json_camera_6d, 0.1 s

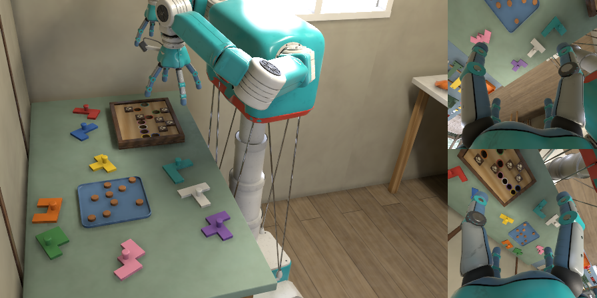R -220 -362 1568, -6 83 55, 43 52 -74, 126, tips 0 -73 123, 72 0 123, 0 72 123, -72 0 123. L -136 -162 1267, -6 83 55, -43 -52 74, 126, tips 0 73 123, 73 0 123, 0 -73 123, -73 0 123. Base. Camera 993, 6 -83 -55
{"right": {"position": [-0.220, -0.362, 1.568], "rotation": [0.903, -0.191, 0.385, 0.426, 0.521, -0.740], "gripper": 0.126, "thumb": [0.000, -0.073, 0.123], "index": [0.072, 0.000, 0.123], "middle": [0.000, 0.072, 0.123], "ring": [-0.072, 0.000, 0.123]}, "left": {"position": [-0.136, -0.162, 1.267], "rotation": [-0.903, 0.191, -0.385, -0.426, -0.522, 0.739], "gripper": 0.126, "thumb": [0.000, 0.073, 0.123], "index": [0.073, 0.000, 0.123], "middle": [0.000, -0.073, 0.123], "ring": [-0.073, 0.000, 0.123]}, "base": [0.000, 0.000, 0.000]}

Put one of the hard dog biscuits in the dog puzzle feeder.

{"right": {"position": [-0.221, -0.362, 1.569], "rotation": [0.903, -0.191, 0.384, 0.425, 0.521, -0.740], "gripper": 0.126, "thumb": [0.000, -0.073, 0.123], "index": [0.072, 0.000, 0.123], "middle": [0.000, 0.072, 0.123], "ring": [-0.072, 0.000, 0.123]}, "left": {"position": [-0.137, -0.161, 1.267], "rotation": [-0.903, 0.191, -0.385, -0.426, -0.521, 0.740], "gripper": 0.126, "thumb": [0.000, 0.073, 0.123], "index": [0.073, 0.000, 0.123], "middle": [0.000, -0.073, 0.123], "ring": [-0.073, 0.000, 0.123]}, "base": [0.004, 0.005, -0.112]}
